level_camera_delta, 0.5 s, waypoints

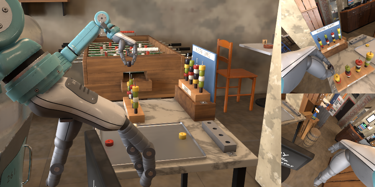R -56 216 319, 0 100 0, 100 0 9, 96, tips 15 -12 123, 21 106 124, 4 106 125. L -50 251 1213, 6 92 -38, -99 0 -15, 6, tips 16 -31 124, 16 -58 125, 6 -44 64. Base. Camera 447, 0 31 95, 100 1 0

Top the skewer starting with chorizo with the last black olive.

R500500500 L502503509501499500494t501487496i502511496m500500500
